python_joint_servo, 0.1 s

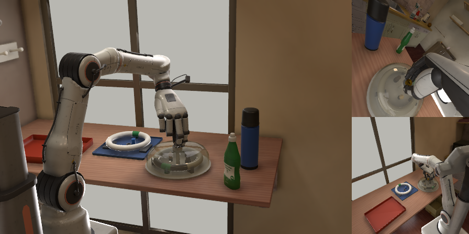R joints 6 15 89 -72 123 86, 516 -167 871, -1 0 -100, -69 -72 1, 19, tips 21 44 177, 34 84 178, 9 85 178, -14 57 94, -31 56 85. Torso joints 278. Base. Camera -749 -806 1433, 85 43 -31, 44 -90 -3
arm.servo_j([0.104, 0.270, 1.561, -1.255, 2.155, 1.508])
arm.gripper.move(0.019)
arm.move_thumb(0.021, 0.044, 0.177)
arm.move_index(0.034, 0.084, 0.178)
arm.move_middle(0.009, 0.085, 0.178)
arm.move_ring(-0.014, 0.057, 0.094)
arm.move_little(-0.031, 0.056, 0.085)
torso.move(0.278)
base.move(0.000, 0.000, 0.000)

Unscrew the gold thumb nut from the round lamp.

arm.servo_j([0.077, 0.153, 1.707, -1.202, 1.892, 1.411])
arm.gripper.move(0.017)
arm.move_thumb(0.021, 0.045, 0.176)
arm.move_index(0.034, 0.078, 0.178)
arm.move_middle(0.009, 0.086, 0.178)
arm.move_little(-0.030, 0.055, 0.084)
